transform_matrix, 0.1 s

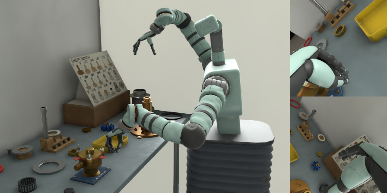R 404 1 442, 0 0 -100, 100 0 0, 81, tips 13 -10 103, 18 89 104, 3 90 105. L 468 355 68, 0 0 -100, -100 4 0, 6, tips 13 -30 105, 17 -48 105, 4 -48 105. Base. Camera 63 1647 667, 20 -95 -26, -98 -20 -1
right matrix: -0.001 1.000 0.000 0.404 1.000 0.001 -0.001 0.001 -0.001 0.000 -1.000 0.442; gripper: 0.081; thumb: 0.013 -0.010 0.103; index: 0.018 0.089 0.104; middle: 0.003 0.090 0.105
left matrix: -0.039 -0.999 -0.001 0.468 -0.999 0.039 -0.001 0.355 0.001 0.001 -1.000 0.068; gripper: 0.006; thumb: 0.013 -0.030 0.105; index: 0.017 -0.048 0.105; middle: 0.004 -0.048 0.105
base: 0.000 0.000 0.000

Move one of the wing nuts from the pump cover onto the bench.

right matrix: 0.000 1.000 0.001 0.404 1.000 0.000 0.000 0.001 0.000 0.001 -1.000 0.442
left matrix: -0.117 -0.993 -0.002 0.463 -0.993 0.117 -0.002 0.346 0.003 0.002 -1.000 0.034; gripper: 0.000; thumb: 0.014 -0.041 0.101; index: 0.017 -0.042 0.103; middle: 0.003 -0.045 0.104
